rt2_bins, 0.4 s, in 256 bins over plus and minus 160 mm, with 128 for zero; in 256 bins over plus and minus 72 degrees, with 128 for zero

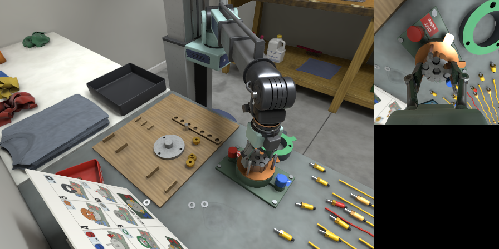R 619 -575 72, -1 0 -100, 50 87 0, 61. Camera 762 -977 581, -53 51 -68, 73 68 -6

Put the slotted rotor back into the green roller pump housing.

0 128 128 126 128 128 128 63
